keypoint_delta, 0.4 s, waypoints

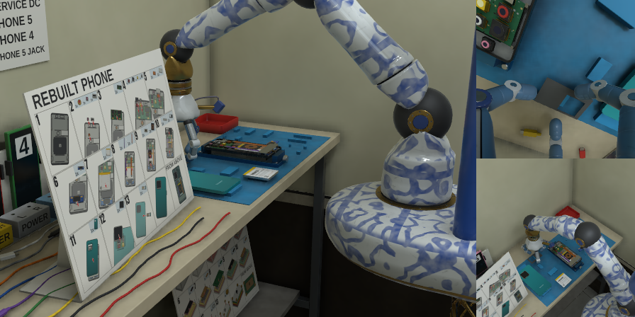R -131 457 1427, 0 100 1, -44 1 -90, 53, tips 0 -35 136, 30 17 135, -30 18 136. Base. Camera 477, 0 31 95, 100 0 0

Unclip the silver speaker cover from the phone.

R541480505498498494507500513t500502498i496498497m503498497 B500500500
